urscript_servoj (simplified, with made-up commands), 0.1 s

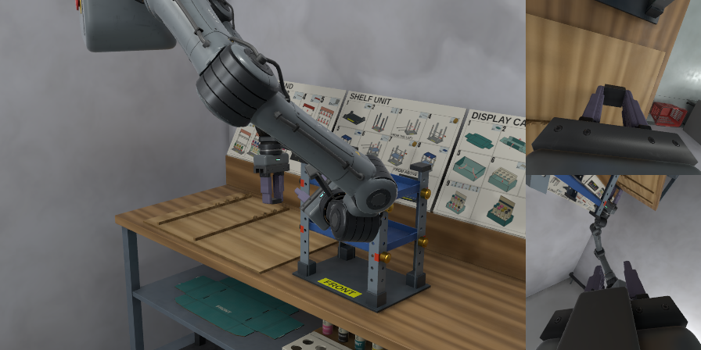R joints 15 63 -52 79 -62 70 128, 312 -283 340, -2 100 0, -74 -1 -68, 38. L joints 65 42 -118 86 -37 -6 -110, 392 242 140, -3 -19 -98, -87 -48 12, 34. Torso joints 771. Base. Camera -137 -1520 754, 26 92 -28, 96 -28 -1
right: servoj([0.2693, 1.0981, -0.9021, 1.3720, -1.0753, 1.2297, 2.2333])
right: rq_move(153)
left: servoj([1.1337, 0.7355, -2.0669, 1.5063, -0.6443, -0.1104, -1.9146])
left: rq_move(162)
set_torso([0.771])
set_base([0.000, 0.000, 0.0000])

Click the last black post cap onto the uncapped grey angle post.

left: servoj([1.2078, 0.7460, -2.0198, 1.4664, -0.7136, 0.0192, -1.9077])
left: rq_move(255)
set_base([0.000, 0.000, 0.0001])
